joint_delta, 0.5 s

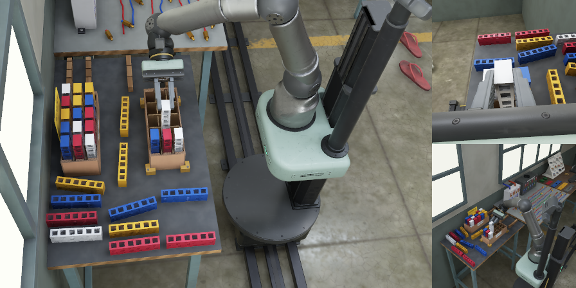R joints -30 22 -49 115 73 96 43, 467 116 1012, 0 91 -42, 100 0 0, 22. Torso joints 409. Base. Camera 562 994 2093, -16 -56 -81, -98 15 9

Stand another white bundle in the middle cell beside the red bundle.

R522567519530529496415495 B500500500
